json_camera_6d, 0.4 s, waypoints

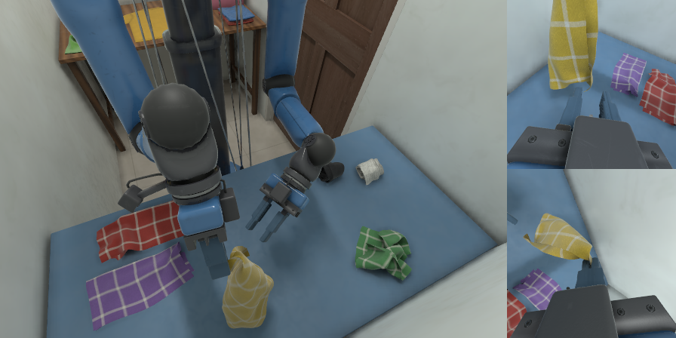R -51 144 368, 17 92 36, 19 33 -92, 2. L 12 136 550, -59 80 -1, -74 -54 41, 31. Base. Camera 1444, 2 -61 -79
{"right": {"position": [-0.051, 0.144, 0.368], "rotation": [0.966, -0.230, 0.120, 0.193, 0.328, -0.925], "gripper": 0.002}, "left": {"position": [0.012, 0.136, 0.550], "rotation": [-0.323, -0.253, -0.912, -0.737, -0.537, 0.410], "gripper": 0.031}, "base": [0.000, 0.000, 0.000]}

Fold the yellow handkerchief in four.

{"right": {"position": [-0.051, 0.144, 0.368], "rotation": [0.966, -0.231, 0.117, 0.191, 0.327, -0.926], "gripper": 0.000}, "left": {"position": [0.007, 0.140, 0.552], "rotation": [-0.295, -0.267, -0.917, -0.739, -0.545, 0.396], "gripper": 0.031}, "base": [0.000, 0.000, 0.000]}
